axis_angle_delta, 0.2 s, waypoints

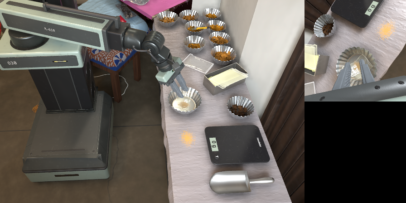R 281 630 107, 9 46 -89, 74 -63 -25, 24. Camera 1031 477 907, -66 3 -75, 5 100 0

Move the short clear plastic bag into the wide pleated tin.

position: 0.0 0.0 2.7; rotation: -0.96 0.28 0.06 0.2
